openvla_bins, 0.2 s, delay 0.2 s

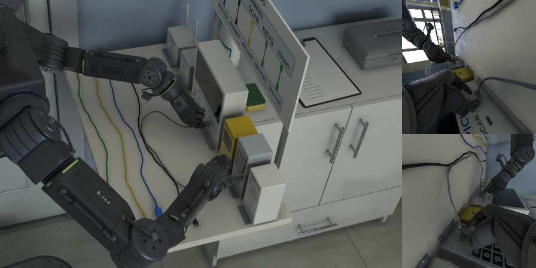R 75 119 1787, 60 37 71, -35 -68 64, 7, tips 18 29 103, 13 58 106, 6 38 53, -8 36 47, -19 35 43. L -1 -40 1930, 64 27 72, -30 -77 56, 7, tips 18 -28 103, 13 -57 106, 6 -38 53, -9 -36 47, -18 -35 43. Base. Camera 2263, 9 -69 -72

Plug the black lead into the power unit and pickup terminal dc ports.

119 132 121 126 145 145 54 127 128 128 128 127 128 128 128 130 128 128 130 129 127 131 104 106 146 128 113 109 52 128 128 128 127 129 128 128 128 130 128 128 130 128 128 130 128 128 128
